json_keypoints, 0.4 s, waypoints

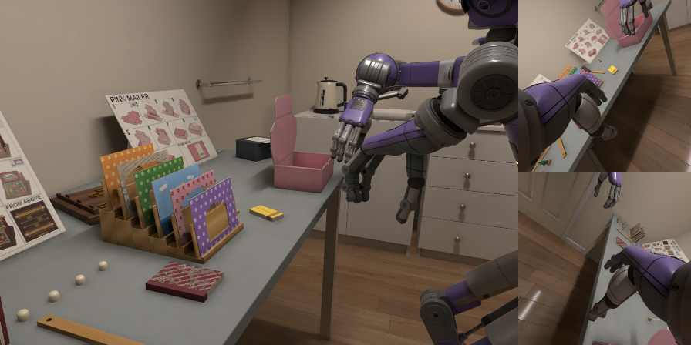R 392 16 942, 14 0 -99, 18 98 2, 92, tips 15 -7 125, 21 100 125, 3 100 125, -13 100 122. L 304 386 953, 14 0 -99, -81 58 -12, 58, tips 15 -11 125, 21 -83 125, 4 -83 125, -12 -84 122. Base. Camera 293 944 1146, 34 -90 -27, -94 -35 0
{"right": {"points": [375.4, 15.8, 1061.4, 382.0, -39.4, 941.2, 401.6, 70.7, 943.8], "thumb": [14.7, -6.5, 124.6], "index": [21.5, 100.4, 125.1], "middle": [3.5, 100.2, 124.9], "ring": [-12.8, 100.5, 121.8]}, "left": {"points": [286.3, 386.0, 1071.3, 272.1, 408.8, 948.1, 334.9, 363.9, 957.1], "thumb": [15.1, -10.6, 124.8], "index": [20.9, -83.0, 125.5], "middle": [4.3, -83.4, 125.4], "ring": [-12.2, -83.7, 121.7]}, "base": [0.0, 0.0, 0.000]}

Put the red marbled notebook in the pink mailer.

{"right": {"points": [375.1, 16.5, 1061.4, 381.7, -39.0, 941.3, 401.4, 71.4, 943.8], "thumb": [14.8, -7.2, 123.7], "index": [21.4, 100.6, 125.0], "ring": [-12.8, 100.1, 121.7]}, "left": {"points": [285.9, 387.2, 1071.0, 271.9, 409.8, 947.8, 334.5, 365.0, 956.8], "thumb": [15.2, -10.2, 124.8], "index": [21.0, -82.4, 125.5], "middle": [4.2, -83.5, 125.3], "ring": [-12.2, -84.3, 121.7]}, "base": [29.6, 67.5, -0.010]}
